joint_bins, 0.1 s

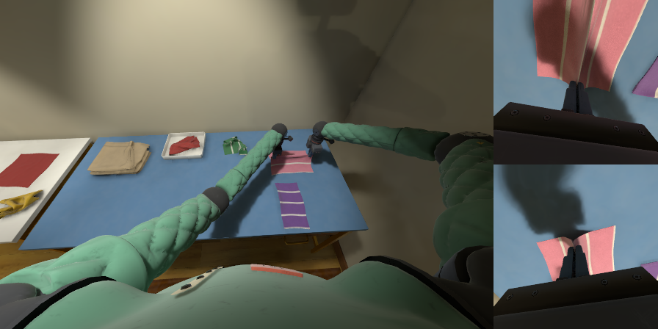R joints 67 52 -98 80 79 -62 -59, 811 -459 866, 0 0 -100, -100 -1 0, 2. L joints 38 -12 -41 59 16 -95 132, 810 -227 867, 0 0 -100, -100 0 0, 2. Torso joints 915. Base. Camera 144 -14 1666, 61 -3 -79, -6 -100 0

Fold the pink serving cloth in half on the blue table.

131 132 129 136 126 125 135 9 129 130 128 136 129 122 126 0 128 128 128 128
